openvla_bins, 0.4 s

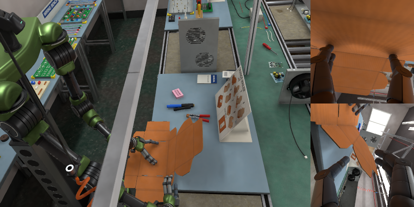R 88 400 1367, 15 -66 74, -45 -71 -54, 60, tips 0 -39 146, 12 38 147, -12 38 147. L 0 293 1617, 83 47 29, 11 -65 75, 126, tips 0 75 145, 12 -74 147, -12 -73 147. Base. Camera 1342, -11 -72 -69

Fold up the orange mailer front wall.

118 109 130 128 126 123 121 128 128 128 128 128 128 128 128 128 128 122 122 128 128 128 214 128 125 125 128 128 125 128 137 127 128 128 128
